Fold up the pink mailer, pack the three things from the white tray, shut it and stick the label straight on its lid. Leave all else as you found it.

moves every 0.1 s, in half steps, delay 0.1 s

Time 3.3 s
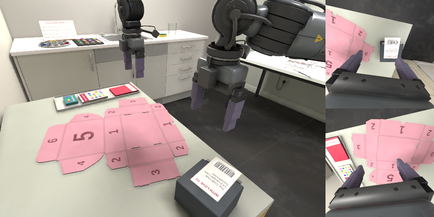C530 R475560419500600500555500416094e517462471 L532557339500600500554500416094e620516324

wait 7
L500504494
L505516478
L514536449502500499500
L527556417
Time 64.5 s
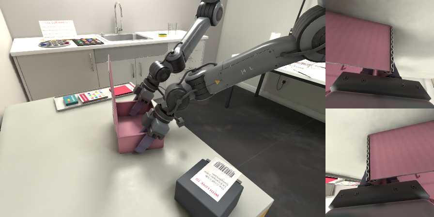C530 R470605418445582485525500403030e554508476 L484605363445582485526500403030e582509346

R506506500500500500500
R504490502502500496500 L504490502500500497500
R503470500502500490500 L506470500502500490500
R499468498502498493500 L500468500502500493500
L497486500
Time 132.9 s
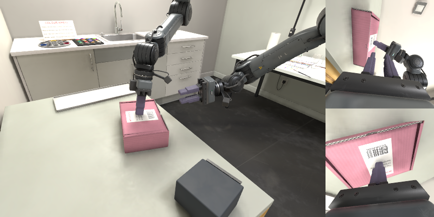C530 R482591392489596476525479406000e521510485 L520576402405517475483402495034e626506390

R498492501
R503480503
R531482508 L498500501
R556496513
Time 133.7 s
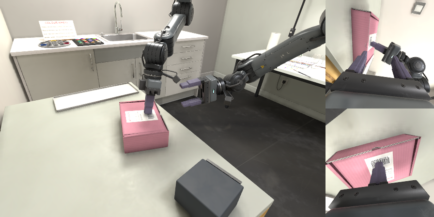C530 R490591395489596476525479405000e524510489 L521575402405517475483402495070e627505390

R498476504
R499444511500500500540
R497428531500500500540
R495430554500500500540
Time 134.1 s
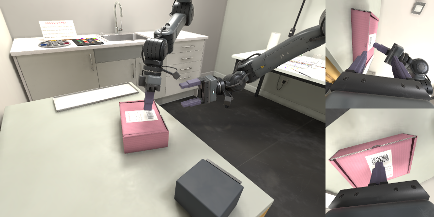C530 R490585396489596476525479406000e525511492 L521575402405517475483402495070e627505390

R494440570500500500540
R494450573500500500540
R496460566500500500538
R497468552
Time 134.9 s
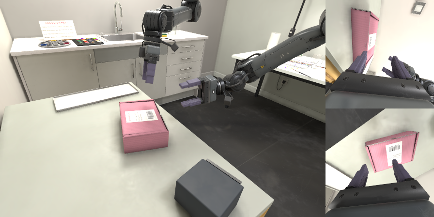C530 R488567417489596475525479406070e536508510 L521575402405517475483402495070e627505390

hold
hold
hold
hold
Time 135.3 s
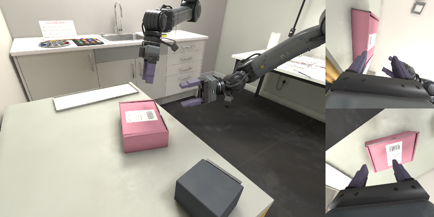C530 R488567417489596476525479406070e536508510 L521575402405517475483402495070e627505390

hold
hold
hold
hold
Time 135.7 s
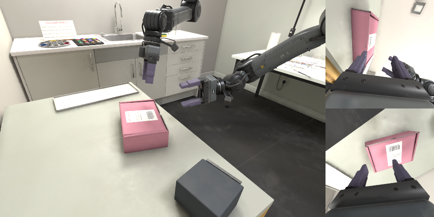C530 R488567417489596476525479406070e536508510 L521575402405517475483402495070e627505390

done
